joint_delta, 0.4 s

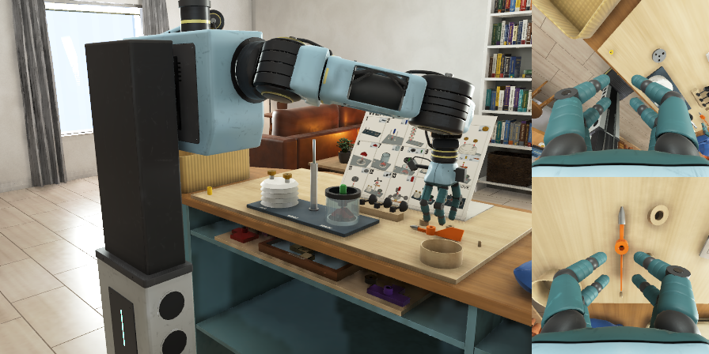R joints 68 56 -83 85 -101 78 -152, 507 -326 925, 0 1 -100, 100 2 0, 34, tips 18 -25 131, 19 25 131, -19 25 131, -19 -24 131. L joints 98 83 -73 118 -77 111 -5, 369 355 1190, 0 0 -100, 73 -68 0, 27, tips 19 22 131, 19 -21 131, -19 -22 131, -19 22 131. Torso joints 788. Base. Camera -542 -847 1292, 66 71 -23, 73 -68 -2

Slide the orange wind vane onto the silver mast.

R469477489463486459500501i500501500m500500500r500500500 L500501500501500500500501t500500500i500500500m500500500r500500500 B500500500
